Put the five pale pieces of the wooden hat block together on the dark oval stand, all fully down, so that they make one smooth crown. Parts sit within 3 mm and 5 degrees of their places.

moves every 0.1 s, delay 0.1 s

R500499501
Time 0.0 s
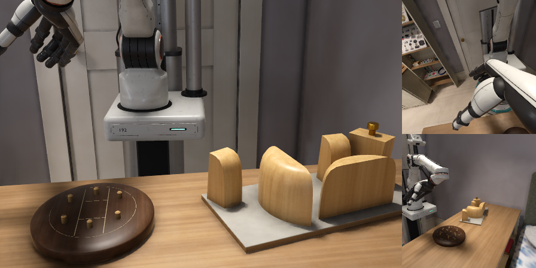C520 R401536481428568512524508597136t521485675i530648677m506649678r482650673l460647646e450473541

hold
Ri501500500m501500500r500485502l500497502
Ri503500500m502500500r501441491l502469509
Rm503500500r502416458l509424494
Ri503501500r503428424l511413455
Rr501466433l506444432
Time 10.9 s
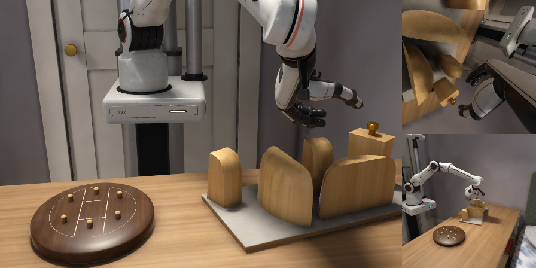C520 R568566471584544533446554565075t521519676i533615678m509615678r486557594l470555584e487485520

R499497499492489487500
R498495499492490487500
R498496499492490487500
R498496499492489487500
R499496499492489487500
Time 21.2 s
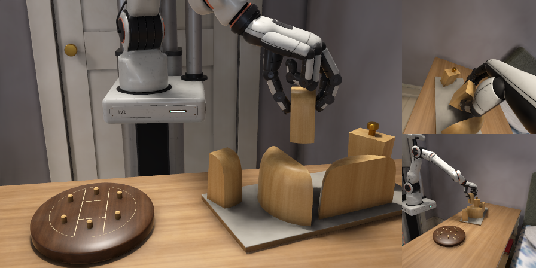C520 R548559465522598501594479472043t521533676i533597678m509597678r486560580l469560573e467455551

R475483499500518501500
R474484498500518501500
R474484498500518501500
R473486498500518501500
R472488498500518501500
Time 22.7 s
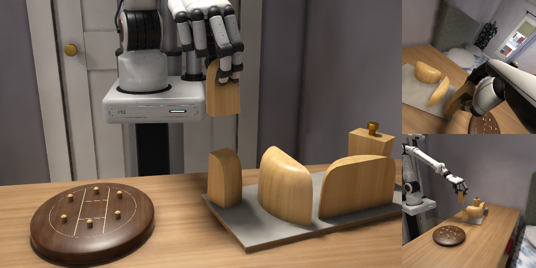C520 R506544460515598485527481406043t521533676i533597678m509597678r486560580l469560573e452448589

R477498497501514502500t503529492i499487497r499501499
R476499496500514502500
R473499496500516502500
R470500496501518502500
R470500496500519502500
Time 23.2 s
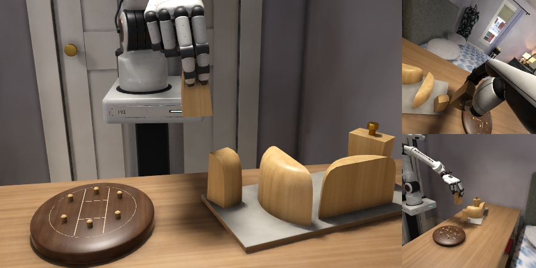C520 R493544459510598483500482402043t521533676i534597678m509598678r485561579l469560572e451448593

R470501495500519502500
R470502495500520502500
R470504495501520502500
R471505496501519502500
R471507496501519502500
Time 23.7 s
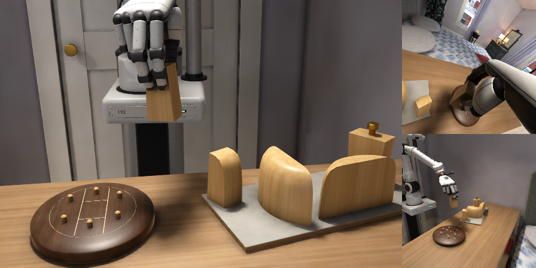C520 R477546456503598482465484408043t521533676i534597678m509598678r485561579l469560572e451448591

R472507496500519502500
R472509495500519502500
R472510495501519502500
R472512496501519502500
R474513496501519502500
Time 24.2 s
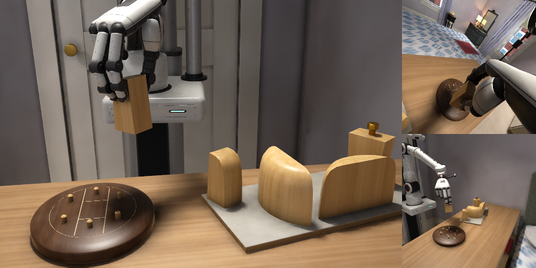C520 R462551454497598483436485425043t521534676i534597678m509598678r485561579l469560572e454448583

R475515496501519502500
R476518496501519502500
R477520496501519501500
R481522496501519501500
R483524497501519502500
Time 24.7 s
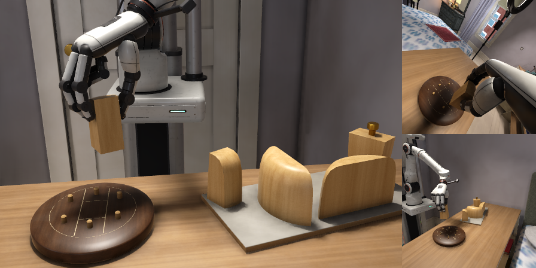C520 R449560452491599487414486452043t521534676i534597678m509598678r485561579l469560572e458449569

R486525498500519502500
R489525499500518501500
R493523499501516501500
R496519500501512501500
R498513500500509500500
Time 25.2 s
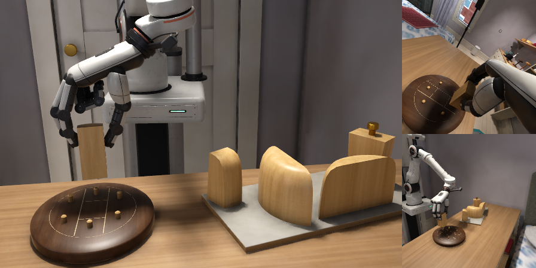C520 R443574451486599492403484482043t521534676i534597678m509598678r485561579l469560572e462455550

R499508501500506500500
hold
hold
hold
hold
R499503500
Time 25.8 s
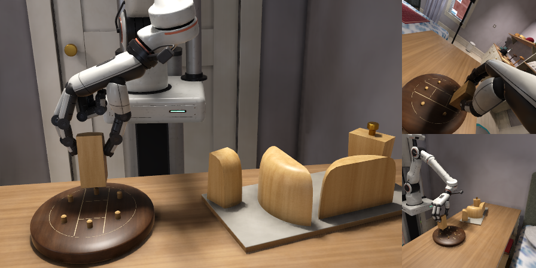C520 R443577451485599493402484489043t521534676i534597678m509598678r485561579l469560572e464458545

R499507500501499499500t504529492
R500508500
R500506501
R499506501
R499507502
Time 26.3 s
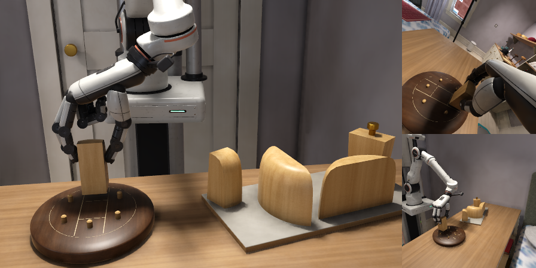C520 R443581451486599494402485488043t522534676i534597678m509597678r485561579l469560572e464459543

R499507501
R500506501
hold
hold
R499499501
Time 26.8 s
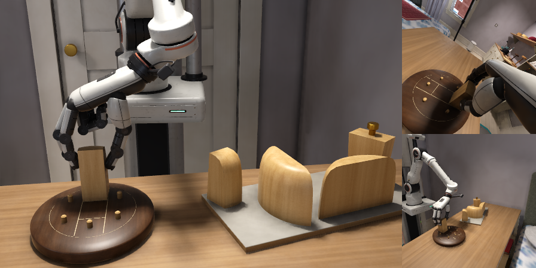C520 R443584451486599494402485488043t522534676i534597678m509597678r485561579l469560572e465460541

hold
R499500501t502522495i499490498m499491497
R499499501t501507498i500497499m500497499
R499498501t500499500i500501500m500501500
Rt500499500i500501500m500501500
R500498501t500499500i500502500m500502500
Rt500499500i500503500m500502500
